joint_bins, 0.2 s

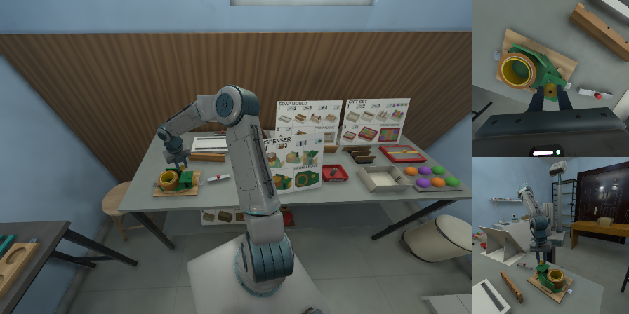R joints 15 44 44 96 -36 55 -144, 578 142 127, 0 -1 -100, 12 -99 0, 25. Torso joints 519. Base. Head -25 46. Camera -3 116 732, 63 -29 -72, -42 -91 0

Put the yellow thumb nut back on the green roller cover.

127 129 128 127 128 128 128 0 128 128 128 128 128 128
